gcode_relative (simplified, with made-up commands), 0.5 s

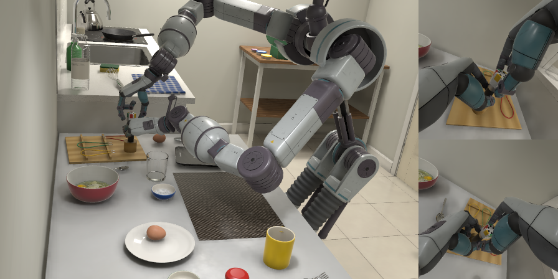R 730 -186 157, -2 -1 -100, 100 -3 -2, 29, tips 22 24 153, 22 92 155, 9 54 93. L 731 -179 94, 29 -77 -57, -94 -35 0, 8, tips 22 -37 153, 24 -74 155, 9 -56 78. Base. Camera 853 1611 808, -23 -90 -37, -97 20 11

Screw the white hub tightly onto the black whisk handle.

T1 G91 G1 X-0.4 Y0.8 Z0.3 A0.4 B-0.4 C31.1 S29.0
T2 G91 G1 X0.0 Y0.0 Z0.0 A0.0 B0.0 C0.0 S0.0
T2 M100 (thumb) -0.1 -1.2 -0.9
T2 M100 (index) 0.5 0.9 -0.5
